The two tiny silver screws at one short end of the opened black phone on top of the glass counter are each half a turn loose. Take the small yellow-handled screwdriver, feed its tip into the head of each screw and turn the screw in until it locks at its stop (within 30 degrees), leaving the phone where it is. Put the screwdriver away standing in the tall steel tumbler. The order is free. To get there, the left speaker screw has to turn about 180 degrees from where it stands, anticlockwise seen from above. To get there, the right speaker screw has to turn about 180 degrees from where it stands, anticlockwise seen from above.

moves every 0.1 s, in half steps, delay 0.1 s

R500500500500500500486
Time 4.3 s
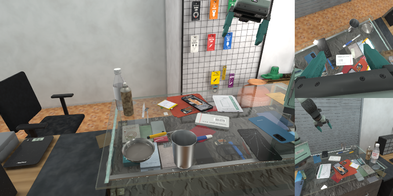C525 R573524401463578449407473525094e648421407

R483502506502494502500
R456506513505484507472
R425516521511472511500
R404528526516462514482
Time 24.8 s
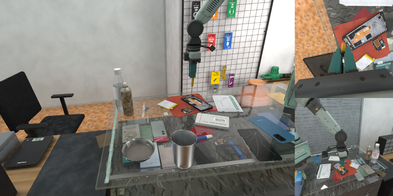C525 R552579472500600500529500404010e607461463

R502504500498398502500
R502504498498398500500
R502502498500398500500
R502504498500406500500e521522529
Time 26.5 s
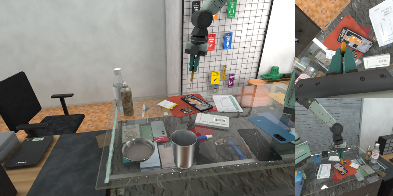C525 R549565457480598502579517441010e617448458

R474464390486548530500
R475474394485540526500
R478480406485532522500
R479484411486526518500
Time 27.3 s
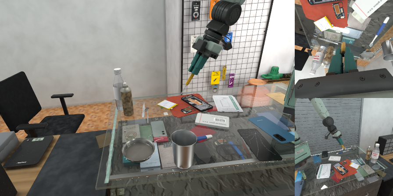C525 R540556418453588499540520410010e608434413

R475488376485514508500
R476488374485510504500
R478490372486506498500
R480492368487504492500
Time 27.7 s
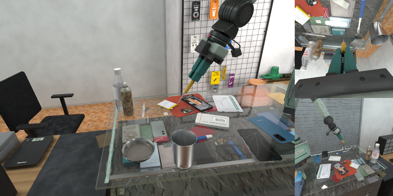C525 R535554392449586494530511405010e608434396

R482494371492500481500
R482496373498496471500
R485498397503494464500
R491504430505494458500
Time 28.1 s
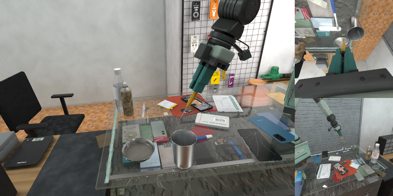C525 R531553366462592490531503405010e603438390

R494504465504496468500
R498504488502498482500
hold
hold
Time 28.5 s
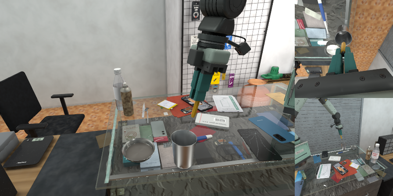C525 R530553360480598492533499406010e597442391

hold
R498524500502500500500
R496550499
R492574501
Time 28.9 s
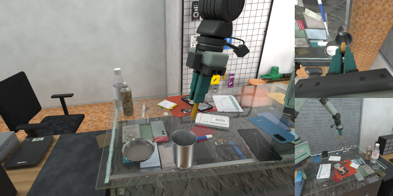C525 R529558360480598493533500406010e595445389

R490586501
R490590499
R490578497
R492560499
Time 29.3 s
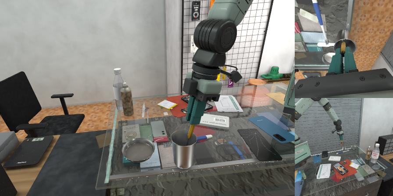C525 R527575360481598493533500406010e586455386

R494540499
R498520500
hold
hold
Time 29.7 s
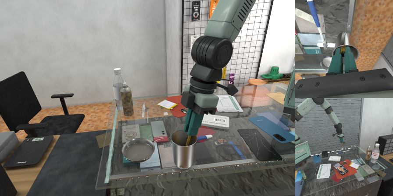C525 R527581360480598493533500406010e583458384

hold
R500502500500502500522
hold
hold
hold
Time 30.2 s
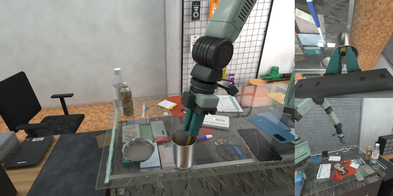C525 R527581360480598493533500405032e583459384

hold
hold
R504486501
R510464503500500502500
R519440506499498508513
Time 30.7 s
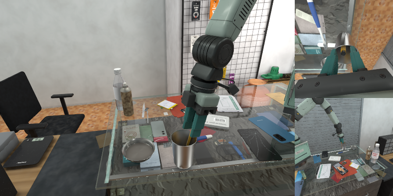C525 R527578360479598493533500405032e585456385

R531420510496500514500
R543410513491500521500
R550410518490500529500
R552422519490500529500
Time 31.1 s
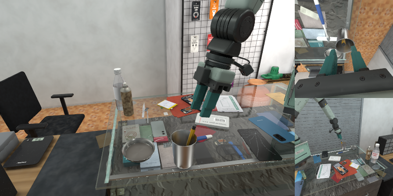C525 R537558363463592488533501406045e601440387

R547438514491500527500
R531462512494500519500
R514484504497500510500
R504496501
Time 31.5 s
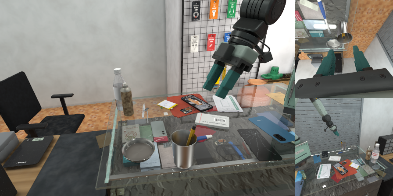C525 R542551365452586484533501406045e613432387

R500500500
hold
hold
hold
